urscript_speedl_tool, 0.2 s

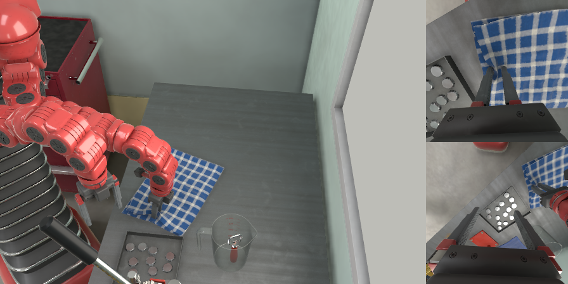R -283 954 678, 0 100 0, 78 0 63, 80. L -174 1167 834, -18 98 8, 42 0 91, 20. Camera 1184, 1 71 70, 100 -1 0

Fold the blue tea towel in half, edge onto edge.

speedl(in_tool([0.000, 0.000, 0.000, 0.00, 0.00, 0.00]), a=5) # right
rq_move(0) # right
speedl(in_tool([0.000, 0.018, -0.005, 0.00, 0.04, 0.00]), a=5) # left
rq_move(223) # left
